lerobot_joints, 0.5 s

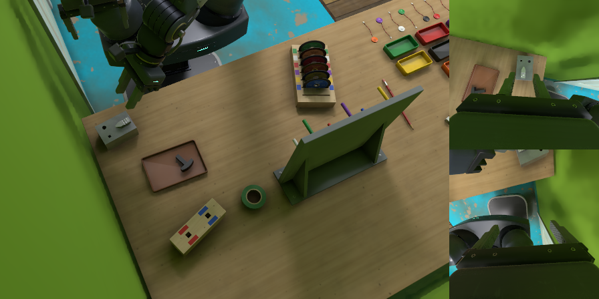R joints 9 -23 24 122 -10 84 14, 231 -211 204, 0 0 -100, 0 -100 0, 110. L joints -34 38 18 93 -15 36 -19, 402 -197 154, 15 -54 -83, -96 -26 0, 39. Torso joints 413. Camera 907 -165 946, -36 17 -92, 32 95 5
{"right_j1.pos": 9.2, "right_j2.pos": -23.0, "right_j3.pos": 24.2, "right_j4.pos": 122.4, "right_j5.pos": -10.4, "right_j6.pos": 83.5, "right_j7.pos": 14.4, "right_grip.pos": 100, "left_j1.pos": -33.5, "left_j2.pos": 38.4, "left_j3.pos": 18.2, "left_j4.pos": 92.6, "left_j5.pos": -14.6, "left_j6.pos": 35.7, "left_j7.pos": -19.0, "left_grip.pos": 35, "t1.pos": 412.8}

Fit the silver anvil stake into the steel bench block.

{"done": true}
